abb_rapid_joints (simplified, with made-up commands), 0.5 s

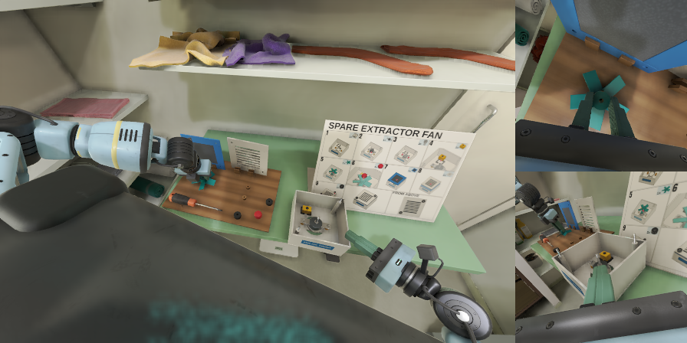R joints 3 24 -6 123 -101 53 -53, 388 -125 950, 47 84 -25, 87 -49 0, 0. L joints 108 72 -123 117 -126 59 -99, 428 412 898, 33 15 -93, 39 -92 -1, 25. Torso joints 495. Base. Camera 115 33 1418, 61 27 -74, 41 -91 0
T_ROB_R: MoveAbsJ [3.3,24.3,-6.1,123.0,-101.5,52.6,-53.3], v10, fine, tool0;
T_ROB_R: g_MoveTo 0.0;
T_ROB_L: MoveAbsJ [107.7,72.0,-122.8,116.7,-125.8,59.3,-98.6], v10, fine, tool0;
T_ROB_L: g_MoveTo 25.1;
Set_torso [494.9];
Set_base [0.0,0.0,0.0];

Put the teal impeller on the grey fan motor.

T_ROB_R: MoveAbsJ [3.4,24.4,-6.3,122.8,-102.0,52.9,-52.9], v10, fine, tool0;
T_ROB_L: MoveAbsJ [111.0,73.4,-120.6,119.4,-122.4,63.3,-101.5], v80, fine, tool0;
T_ROB_L: g_MoveTo 0.0;
Set_base [0.2,0.0,0.0];
